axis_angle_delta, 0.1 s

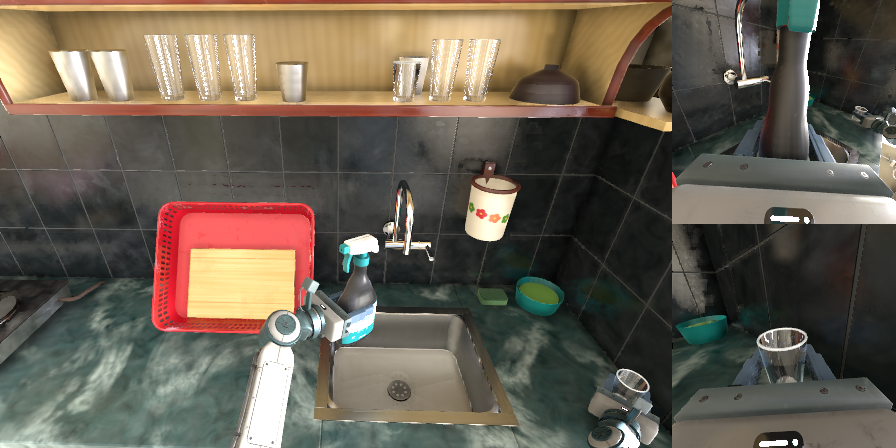R 700 -682 211, 74 -67 -7, -67 -74 0, 57. L 755 -32 415, 63 -76 -18, -77 -64 -1, 56. Head 2 29. Camera 148 0 960, 87 3 -49, 3 -100 0

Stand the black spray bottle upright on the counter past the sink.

right position: -0.1 0.0 0.0; rotation: 0.94 -0.33 -0.05 0.2; gripper: 7.8
left position: -0.1 0.0 0.2; rotation: -0.69 -0.73 0.02 0.2; gripper: 4.9
